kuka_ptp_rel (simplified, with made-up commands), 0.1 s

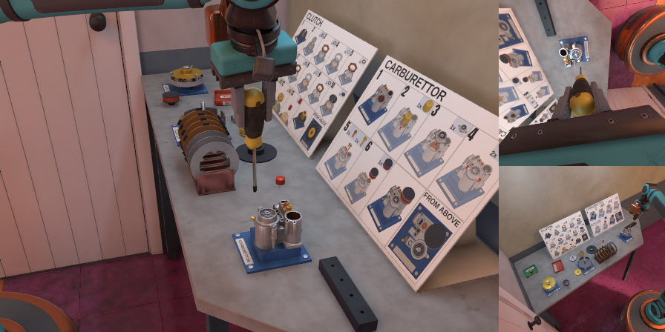R joints 20 5 79 13 97 -118, 674 -174 283, 4 23 -97, -99 -14 -8, 33. Camera 527 -830 581, 18 85 -50, 98 -21 0

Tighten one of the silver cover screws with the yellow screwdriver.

PTP_REL {A1 -0.63, A2 0.57, A3 -0.97, A4 -2.67, A5 -0.17, A6 -2.59}
GRIP(23.5)
